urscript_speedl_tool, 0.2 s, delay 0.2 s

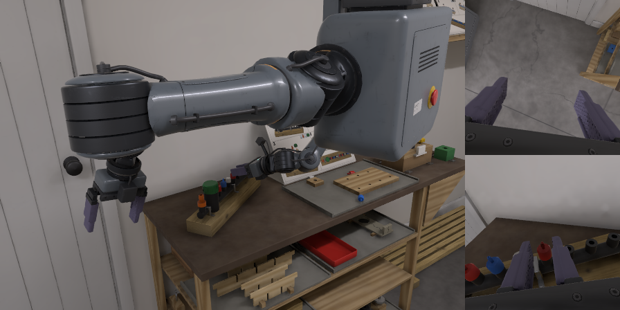R -9 566 1325, -78 34 52, 55 0 83, 28. L -285 423 746, -33 94 8, 73 21 65, 94. Base. Camera 692, -2 36 93, 100 5 0

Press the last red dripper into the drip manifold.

speedl(in_tool([-0.001, 0.222, -0.062, -0.01, -0.51, 0.18]), a=5) # right
rq_move(121) # right
speedl(in_tool([0.000, 0.000, 0.000, 0.00, 0.00, 0.00]), a=5) # left
rq_move(0) # left
set_base([0.000, 0.000, 0.00])
